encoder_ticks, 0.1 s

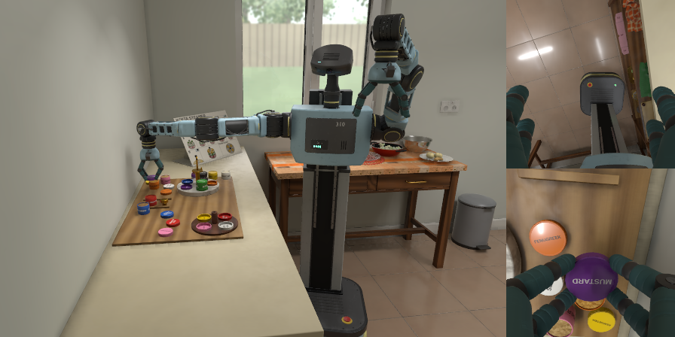R joints 92 59 95 52 86 86 139, 112 -780 89, 0 0 -100, 35 -94 0, 29, tips 20 -21 129, 19 25 131, -19 23 131, -19 -21 130. L joints 145 2 -139 41 -25 111 -64, 498 115 454, 0 0 -100, 0 -100 0, 112, tips 19 66 131, 19 -66 131, -19 -66 131, -19 66 131. Torso joints 642. Base. Camera 1562 -68 605, -94 -16 -30, -17 99 0
3091,2714,3127,2640,3022,3022,3629,29,20,-21,129,19,25,131,-19,23,131,-19,-21,130,3702,2070,471,2516,1763,3306,1319,112,19,66,131,19,-66,131,-19,-66,131,-19,66,131,642,0,0,2048

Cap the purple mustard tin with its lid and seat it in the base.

3113,2610,3068,2922,3040,3051,3462,14,18,15,107,19,-28,89,-19,-29,88,-19,28,90,3703,2070,471,2516,1763,3306,1319,112,19,66,131,19,-66,131,-19,-66,131,-19,66,131,642,0,0,2048
